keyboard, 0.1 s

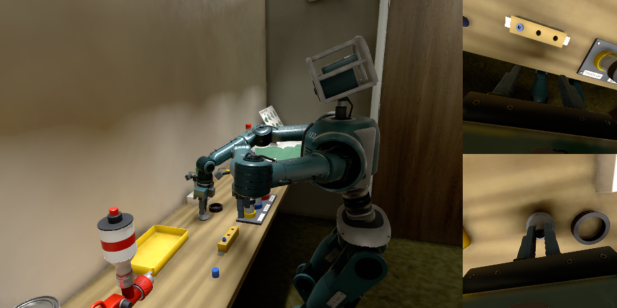R -149 567 1124, -13 99 4, 32 0 95, 15. L 23 473 930, 0 100 0, 32 0 95, 67. Base. Camera 606, -1 28 96, 100 5 0

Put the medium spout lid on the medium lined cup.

R> r5 x8
